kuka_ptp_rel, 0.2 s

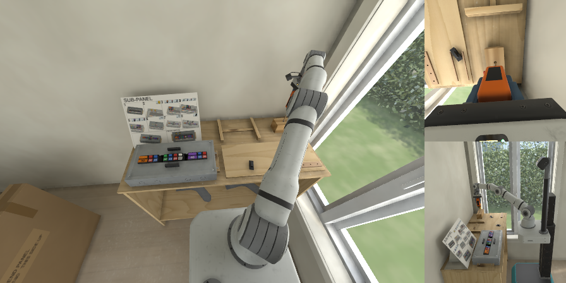R joints 32 57 36 0 88 57, 676 -389 223, 0 0 -100, 100 2 0, 42. Torso joints 545. Base. Head -5 49. Camera 2 143 694, 65 -6 -76, -9 -100 0

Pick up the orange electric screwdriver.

PTP_REL {A1 -1.17, A2 -4.08, A3 4.05, A4 -0.12, A5 0.22, A6 1.17}
GRIP(30.2)
